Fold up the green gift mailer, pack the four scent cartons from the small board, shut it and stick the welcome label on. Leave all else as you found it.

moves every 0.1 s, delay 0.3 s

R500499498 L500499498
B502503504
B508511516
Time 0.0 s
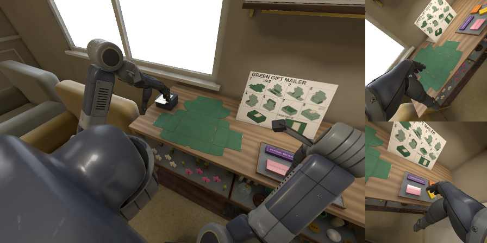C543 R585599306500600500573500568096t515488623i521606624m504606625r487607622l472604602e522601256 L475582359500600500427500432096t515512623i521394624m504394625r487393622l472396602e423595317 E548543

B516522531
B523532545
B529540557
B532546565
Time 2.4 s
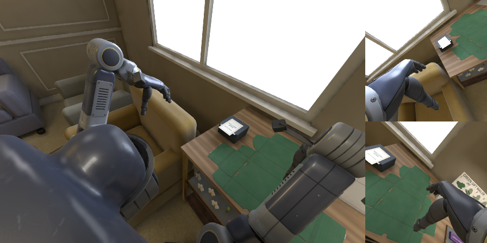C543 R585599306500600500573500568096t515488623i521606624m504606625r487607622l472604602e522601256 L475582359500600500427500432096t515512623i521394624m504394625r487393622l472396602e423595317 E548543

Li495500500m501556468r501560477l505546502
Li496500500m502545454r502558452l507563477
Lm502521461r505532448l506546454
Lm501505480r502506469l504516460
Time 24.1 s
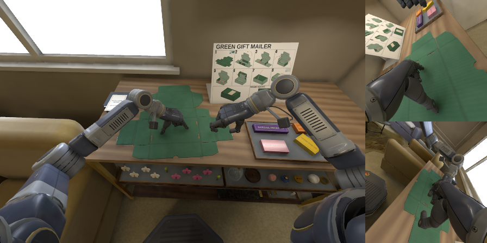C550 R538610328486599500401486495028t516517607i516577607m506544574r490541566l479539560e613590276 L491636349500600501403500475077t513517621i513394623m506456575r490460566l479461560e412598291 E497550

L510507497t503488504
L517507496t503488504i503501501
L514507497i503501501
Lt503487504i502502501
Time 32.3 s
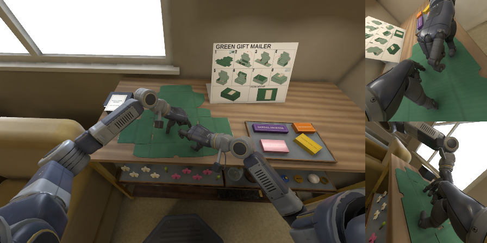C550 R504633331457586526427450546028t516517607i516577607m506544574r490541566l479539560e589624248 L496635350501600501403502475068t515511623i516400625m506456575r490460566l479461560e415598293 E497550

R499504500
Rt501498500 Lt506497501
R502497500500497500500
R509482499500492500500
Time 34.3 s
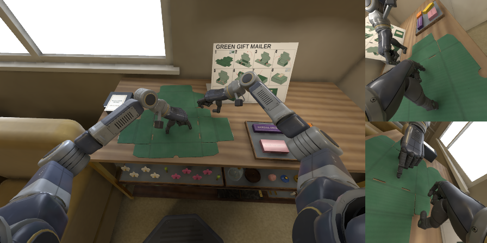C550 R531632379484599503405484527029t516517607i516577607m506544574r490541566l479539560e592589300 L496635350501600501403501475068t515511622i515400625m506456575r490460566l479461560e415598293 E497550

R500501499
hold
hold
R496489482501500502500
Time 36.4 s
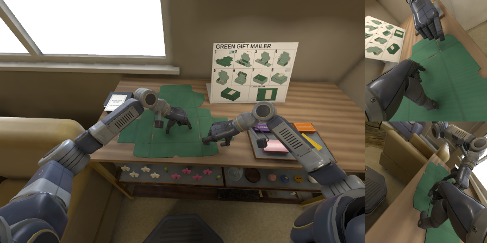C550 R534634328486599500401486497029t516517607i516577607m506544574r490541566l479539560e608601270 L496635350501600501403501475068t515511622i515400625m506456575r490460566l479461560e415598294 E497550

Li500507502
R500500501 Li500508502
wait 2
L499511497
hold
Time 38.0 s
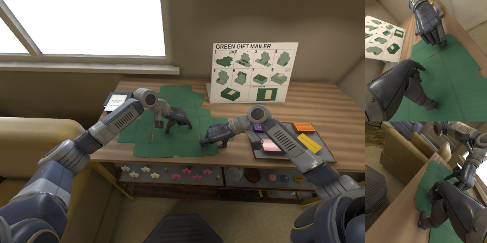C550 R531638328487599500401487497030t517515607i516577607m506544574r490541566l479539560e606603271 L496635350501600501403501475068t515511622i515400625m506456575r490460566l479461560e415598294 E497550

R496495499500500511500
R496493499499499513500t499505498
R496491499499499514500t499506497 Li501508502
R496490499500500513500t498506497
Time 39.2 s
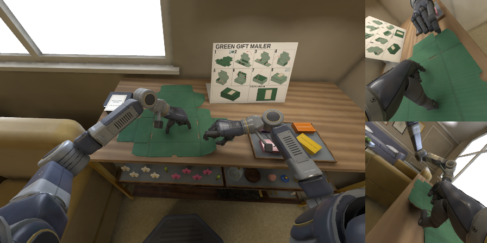C550 R529627328446584498416446497025t516520605i516577607m506544574r490541566l479539560e601613263 L496635350502600501403502475066t515511623i515403626m506456575r490460566l479461560e415598293 E497550

R479493500499502499500t498497501
R477497501499509497500t498496501
R476503503500515496500t499496501e498505492 Li502504501
R475509504500518497500t499494502 Li502503501
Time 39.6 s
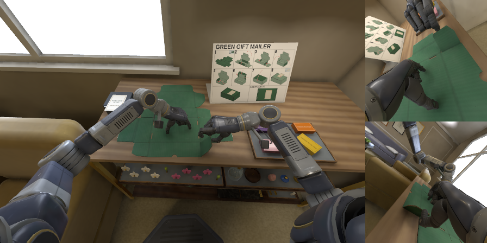C550 R523621328446584498416446497025t516520605i516577607m506544574r490541566l479539560e601611266 L496635351501600501403502475066t515510623i515402626m506456575r490460566l479461560e415598294 E497550

R474514504500519499500t500491502
R476511503500519501500
R482511502500518501500 Li501503500
R486513502501518500500t501500500 Li501502500
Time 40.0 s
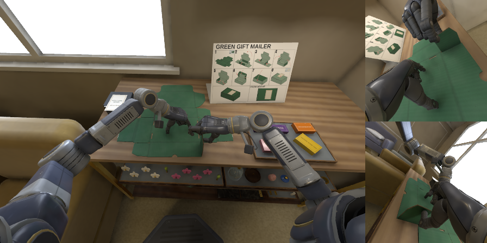C550 R513623330452587509415451517029t514516607i516577607m506544574r490541566l479539560e601613263 L496635350501600501403501475066t516510623i516402626m506456575r490460566l479461560e415598294 E497550

R488515502501517500500e485514480
R489515502500513501500e485512483 Li500503501
R491515501500508500500t501501499
R495513500t501502499 Li500504501
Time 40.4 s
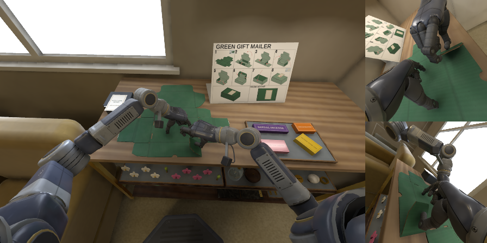C550 R506628331456587522423451539031t515515607i516577607m506544574r490541566l479539560e595620255 L496635350501600501403501475066t516510623i516401625m506456575r490460566l479461560e415598293 E497550

R498509500
R499507500500500500500t502501499
Li501504501
hold
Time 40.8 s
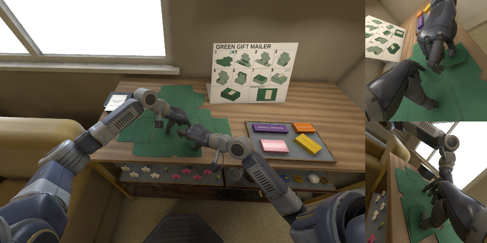C550 R503633332458587527427450547030t515516607i516577607m506544574r490541566l479539560e590623249 L496635350501600501403501475066t515509623i515401625m506456575r490460566l479461560e415598294 E497550

hold
R504492500500495501500t503499500
R510478499500489501500 Li502505501
R517469499500486500500
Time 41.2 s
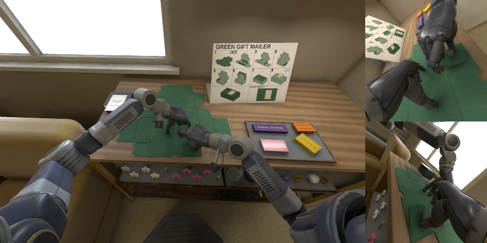C550 R503633332459587527427451548028t515517606i516577607m506544574r490541566l479539560e590624250 L496635351501600501403501475066t515510623i515401625m506456575r490460566l479461560e415598294 E497550

R523469500499484497500t500499500
R527472507498486495500t499500500
R528476516497489493500t498500500 Li501506502
R525486529497493492500e514467538
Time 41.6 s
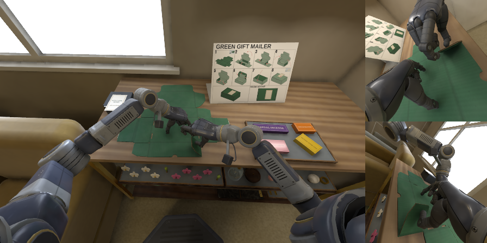C550 R507625331457588520421452538028t518517607i516577607m506544574r490541566l479539560e597618256 L496635350501600501403501475066t516510623i516401625m506456575r490460566l479461560e415598294 E497550

R521496540498496492500e506470539 Li501507502
R519503545498498492500e498475537 Li501506501
R517507546498499493500e493479535
R515512545498500493500e489482532 Li500505501
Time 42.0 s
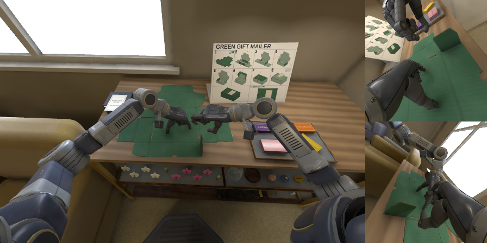C550 R520616340465593510410463525028t516517607i516577607m506544574r490541566l479539560e605604271 L496635350501600501403501475066t516510623i516402626m506456575r490460566l479461560e415598293 E497550

R512517544499501493500e486484530
R510522543499501493500 Li500505501
R508526542499502493500
R507528542499502493500 Li501504501
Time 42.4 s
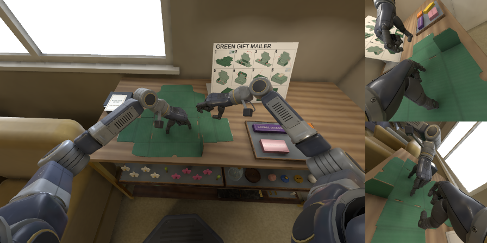C550 R528620360475597506407474524028t516517607i516577607m506544574r490541566l479539560e603595287 L496635350501600501403501475066t516510623i515402626m506456575r490460566l479461560e415598293 E497550

R507526539499502494500
R505517524
Li501503501
hold
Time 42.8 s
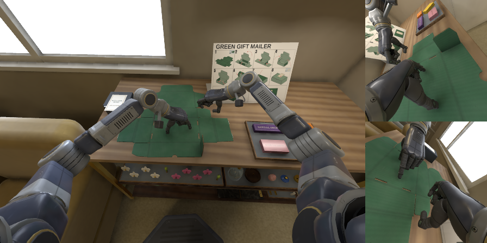C550 R531631378484599504405484527028t516517607i516577607m506544574r490541566l479539560e593589299 L496635350501600501403501475066t516510623i515402626m506456575r490460566l479461560e415598293 E497550

Li500503500
R500501499500500499500 Li500502500
hold
R499500500
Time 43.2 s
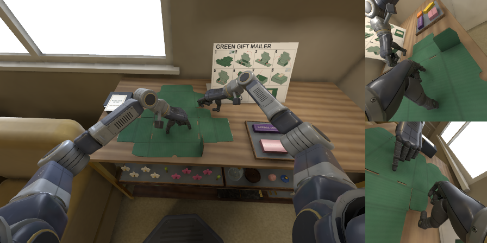C550 R532634382486599504405485527028t516517607i516577607m506544574r490541566l479539560e588588303 L496635350501600501403501475066t516510623i515402626m506456575r490460566l479461560e415598293 E497550

hold
R500503500500501500500
R501508499500503500500 Li501503501
R501511497500504500500e504504496
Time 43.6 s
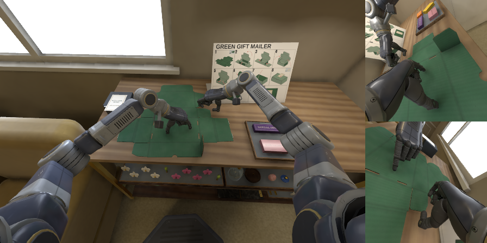C550 R532634382487599504405486527028t516517607i516577607m506544574r490541566l479539560e588588303 L496635350501600501403501475066t516510623i515401625m506456575r490460566l479461560e415598293 E497550

R501512497500504500500
R499509498 Li501504501
R495505499500501499500
R492502500
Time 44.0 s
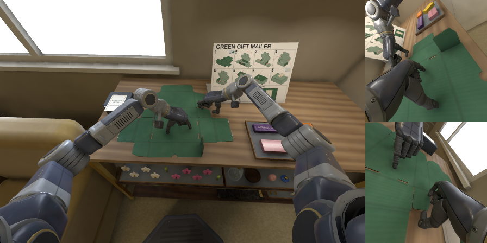C550 R532637381487599504406486531028t516517607i516577607m506544574r490541566l479539560e589589302 L496635350501600501403501475066t516510623i515401626m506456575r490460566l479461560e415598293 E497550

R490502500500500500500
R493500499501500503500
R494498499502500508500
R495496499503500510500
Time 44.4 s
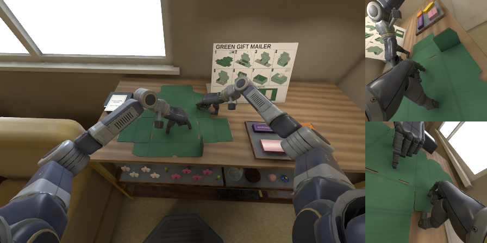C550 R531639382488599505406487533029t516516607i516577607m506544574r490541566l479539560e589590302 L496635350501600501403501475066t516510623i515401626m506456575r490460566l479461560e415598293 E497550

R496496499503499510500t502503499
R496494499504499511500
R497492499504500513500t503504498
R496490498504500513500
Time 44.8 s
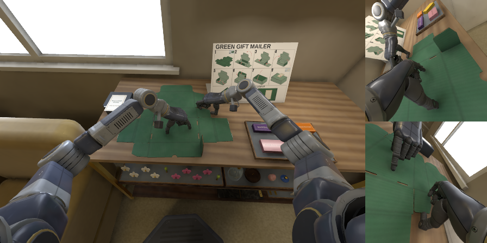C550 R530638382479597508408477532031t515515608i516577607m506544574r490541566l479539560e589593300 L496635350501600501403502475066t516510623i515402626m506456575r490460566l479461560e415598293 E497550

R495490498504500512500t503504498
R494489498504500512500
R493488498504500512500
R491487499503499509500e499505497 Li501502501
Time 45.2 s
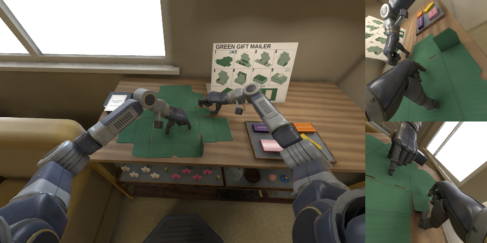C550 R529634382462592514414460530029t515517607i516577607m506544574r490541566l479539560e589598296 L495635350501600501403502475066t517511623i515402626m506456575r490460566l479461560e415598293 E497550

R488489499
R486489499500500502500t503500500 Li501502500
R484489499 Li501501500
R482490499t502498500 Li501500500
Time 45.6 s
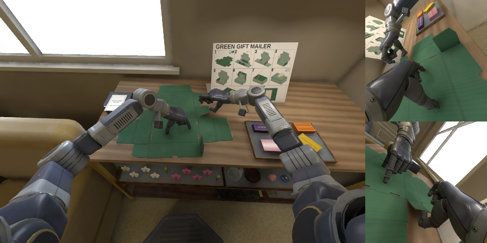C550 R528627382450585518420447528026t516519606i516577607m506544574r490541566l479539560e589601294 L495634350501600501403502474066t518511623i515403626m506456575r490460566l479461560e415598293 E497550

R479491498t502498501 Li501500500
R477495498500500499500
R476500499499500496500t502497501e496494508
R475507499498499495500t501496501
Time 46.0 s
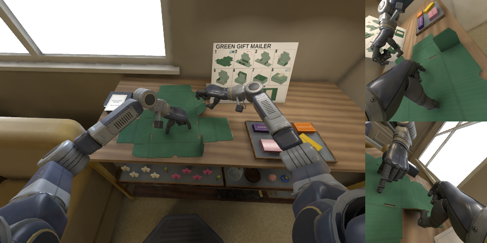C550 R523622382449584518421446528026t517519606i516577607m506544574r490541566l479539560e589600295 L496634350501600501403502474066t518510623i515402626m506456575r490460566l479461560e415598293 E497550

R473512499 Li502500500
R474515500500502500500t500493501 Li502501500
R478511501500506501500
R483513501500511500500t499498500 Li501502501
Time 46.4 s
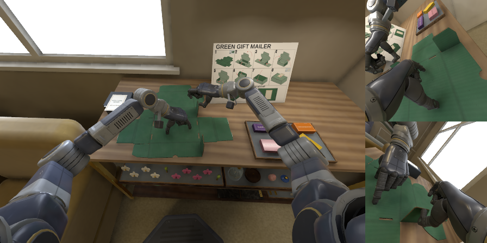C550 R513621381454587516417451528027t518518606i516577607m506544574r490541566l479539560e588598298 L496635350501600501403501474066t517510623i515402625m506456575r490460566l479461560e415598294 E497550

R486515502501515500500t499499500e502510491 Li501504502
R489516503501515500500t499500499 Li501504501
R491516502501511500500t499501499
R493515501500507501500 Li501503500
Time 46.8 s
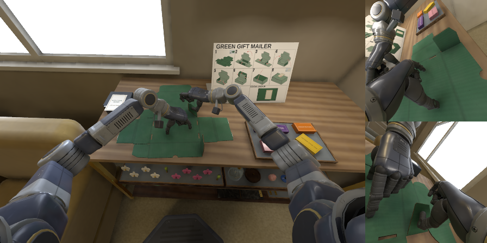C550 R505627382456587521422451538031t517515607i516577607m506544574r490541566l479539560e584601297 L496634350501600501403501474066t518510623i516401625m506456575r490460566l479461560e415598293 E497550

R495512500t499501499 Lt501497501i501503501
R498509499
R498509500 Li501504501
hold
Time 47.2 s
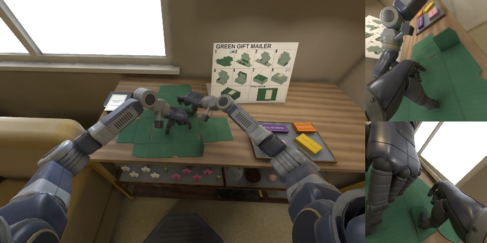C550 R501633383459587528429450549030t515516607i516577607m506544574r490541566l479539560e584605294 L496634350501600501403501474066t518510623i516402625m506456575r490460566l479461560e415598293 E497550

Rt502500500 Lt501498500
Li502504501
R500503499501498501500
R505489498501493501500 Lt502498500
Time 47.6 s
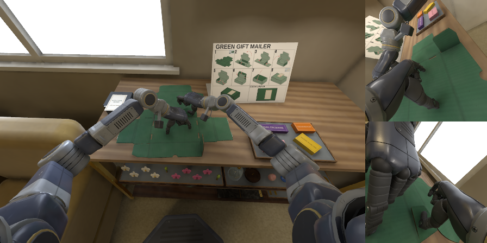C550 R501633384460587528428452550029t515517607i516577607m506544574r490541566l479539560e584604295 L496635351501600501403502474066t517510623i515402625m506456575r490460566l479461560e415598294 E497550

R513474498500488501500 Li502505501
R522466496499484499500
R528467492498483496500e511473513
R533472487497484493500e516472508 Li501506502
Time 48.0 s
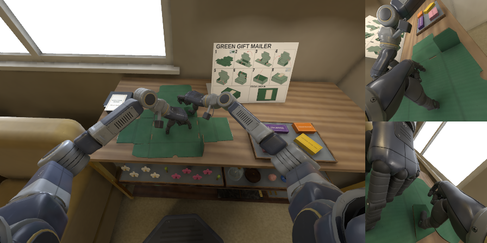C550 R503630382459588525424452545028t516517607i516577607m506544574r490541566l479539560e585604295 L496634350502600501403502474067t518511622i516402626m506456575r490460566l479461560e415598293 E497550

R538481480497486491500e519477502
R542493474497487491500e520486493
R544503470498487491500e520492489
R545509469498486491500e519494487 Li501505501
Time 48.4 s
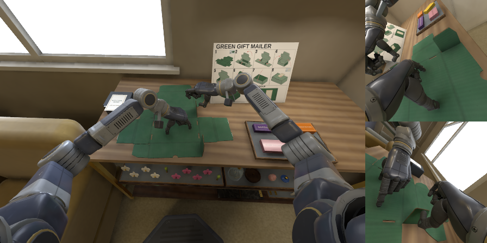C550 R515617378461591513413459527029t517517607i516577607m506544574r490541566l479539560e590594299 L496634350502600501403502474067t518511622i516403626m506456575r490460566l479461560e415598293 E497550

R544513469498487491500e517497486 Li501504501
R540518472498489491500e515498486 Li501503500
R536526476498492491500
R532534479498495491500 Li502502500
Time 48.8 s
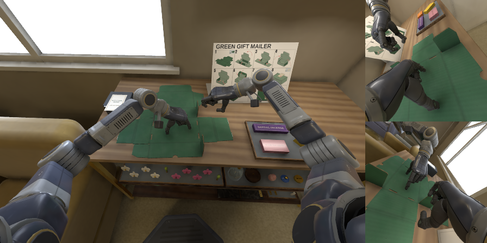C550 R535619365472596504405472510029t517517607i516577607m506544574r490541566l479539560e599590294 L496635350502600501403502474067t518511622i515403626m506456575r490460566l479461560e415598293 E497550

R526534483499497492500
R514520491
R504506497500499498500 Li501503501
Li501504501
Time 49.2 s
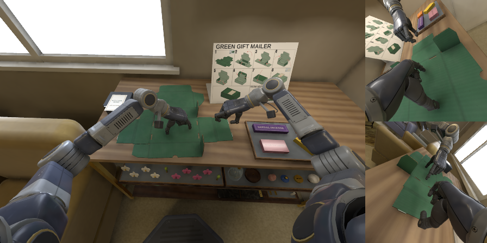C550 R549629356483598500402483501029t517517607i516577607m506544574r490541566l479539560e604592287 L496635350502600501403502474067t518511622i515402625m506456575r490460566l479461560e415598293 E497550

Lt500497500
hold
Li501505501
R500502501
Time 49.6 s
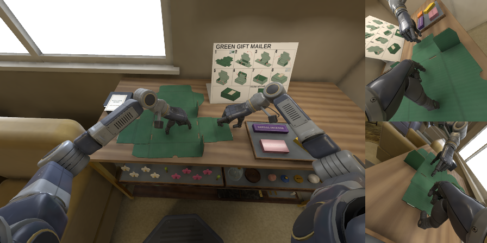C550 R553634353487599500401487499029t517517607i516577607m506544574r490541566l479539560e605593284 L496635350502600501403502474067t518511622i515402626m506456575r490460566l479461560e415598293 E497550

R500506502499499501500 Lt501497501
R499510502 Li502506502
R499511502500498500500
R498509501 Lt500497501
R495505500e499499503
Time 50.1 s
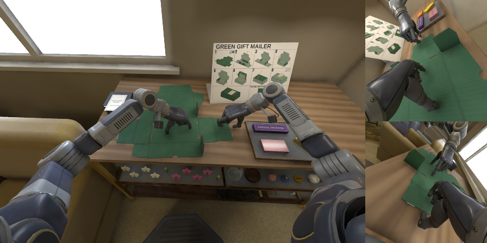C550 R553635354486599499401486498029t517517607i516577607m506544574r490541566l479539560e605594285 L496635350502600501403502474067t517511622i515402625m506456575r490460566l479461560e415598293 E497550

R493501500 Li501505501
R492501500t499500500
R492501500500500501500 Li501504500
R491501500 Li501503500
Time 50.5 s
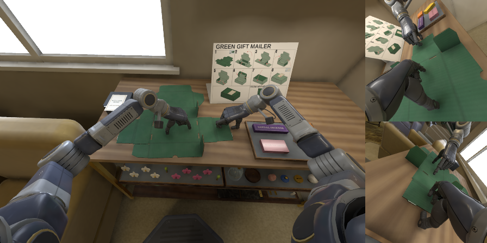C550 R552639354486599499401486496029t517517607i516577607m506544574r490541566l479539560e603594286 L496635350502600501403502474067t518511622i516403626m506456575r490460566l479461560e415598293 E497550

R491500500500500503500
R494496499499500508500t499503499 Li502503501
R496494499499499511500 Li502504501
R497493500500499511500t499505498
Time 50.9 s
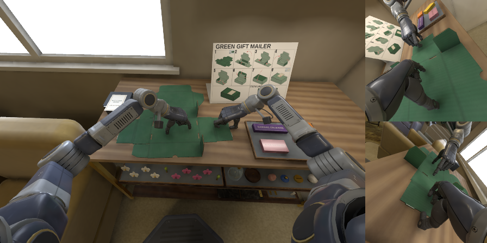C550 R549638355487599499401487497031t517515607i516577607m506544574r490541566l479539560e603594287 L496635350502600501403502474067t517511622i515403625m506456575r490460566l479461560e415598293 E497550

R496490500500500511500t499506497 Li502504501
R496487499500500513500t498507497 Li502505501
R494483499500499514500 Li502505502
R490480499499499513500e497501502 Li502506502
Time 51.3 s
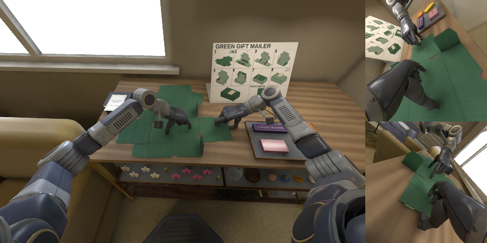C550 R549636354475597499403475497032t517513608i516577607m506544574r490541566l479539560e602596286 L496634350502600501403502474067t517511622i515403626m506456575r490460566l479461560e414598293 E497550

R488479500499499512500t499505497e498500502 Li502505501
R488477500499500512500
R489480500500500510500t499502499 Li502504501
R493489500t499500500
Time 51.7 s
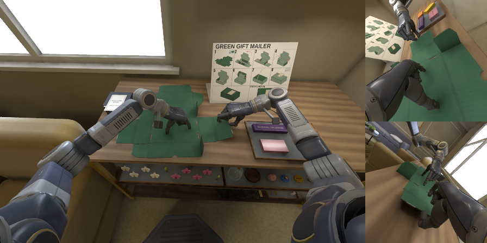C550 R548629354457590498410457497028t516518606i516577607m506544574r490541566l479539560e601598285 L495635350502600501403502474066t517511622i515404626m506456575r490460566l479461560e414598293 E497550

Rt499498500
Rt499498500
R498500500500500501500t499498501
Rt499497501 Li502504501
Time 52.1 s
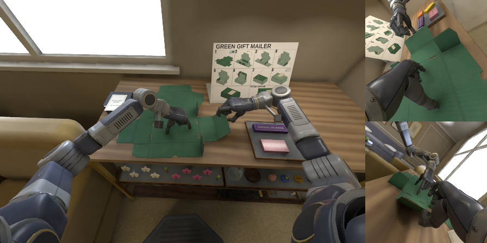C550 R544621354446584498416446497024t516521605i516577607m506544574r490541566l479539560e601599285 L496634350502600501403502474066t517511623i516403626m506456575r490460566l479461560e415598293 E497550

Li501503500
R494493500t500498500
R487480500t500499500 Li501502500
R480472499 Li501503501
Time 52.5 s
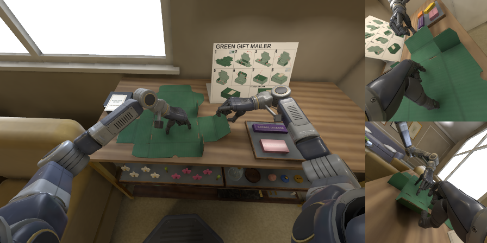C550 R544621354446584498416446497027t515519606i516577607m506544574r490541566l479539560e601599285 L496634350502600501403502474066t517511623i516403626m506456575r490460566l479461560e415598293 E497550

R477471499e501491507 Li501504502
R474474499
R472478499 Li502504501
R470482499 Li502503500
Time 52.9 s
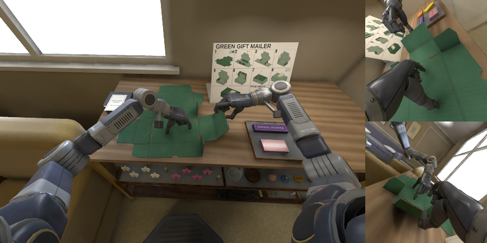C550 R541615354446584498416446497029t516516607i516577607m506544574r490541566l479539560e601598286 L496634350502600501403502474066t517511623i515403625m506456575r490460566l479461560e415598293 E497550

R469485499t500501499 Li502501500
R477491499e496496508
R490497500 Li501501500
Rt501500500
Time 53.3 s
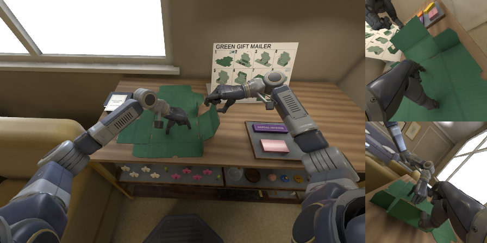C550 R528604354446584498416446497029t516516607i516577607m506544574r490541566l479539560e600595289 L496635350502600501403502474066t517511623i515403626m506456575r490460566l479461560e415598293 E497550

R500500500
hold
R506502500 L499511498t498485503i500510501
R526508501500502498500 L497507498t499483499i500514493
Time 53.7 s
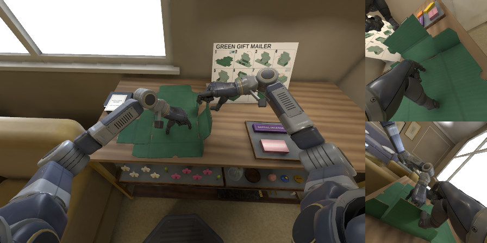C550 R522601353446584498416446497028t516517606i516577607m506544574r490541566l479539560e599594291 L496635350501600501403502474066t517510623i515402625m506456575r490460566l479461560e415598293 E497550

R542512502500504496500 L491499498t498481494i500513492
R542509502499504494500e514494489 L479482500500501501500t498482492i501516486
R528503500499504491500e513487495 L469467499500502499500t499486485i500505491
R502497497500504487500 L461467492501504497500t500494491i500503493
